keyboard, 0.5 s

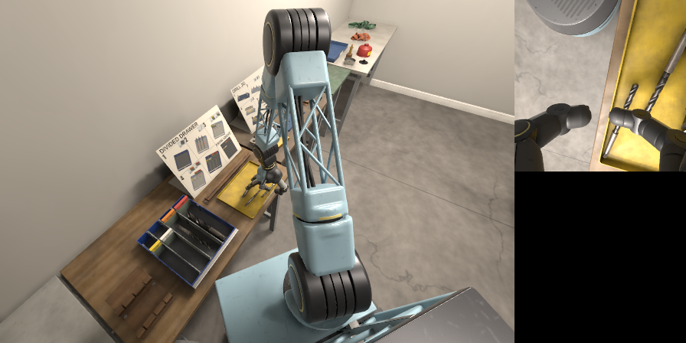R 76 888 596, 16 98 -8, -88 18 43, 20, tips 0 -23 158, 30 124 157, 0 21 160, -30 124 157. Camera 942, 0 78 63, 100 0 0

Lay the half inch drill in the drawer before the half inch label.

> a80 f6 w66 i5 j10
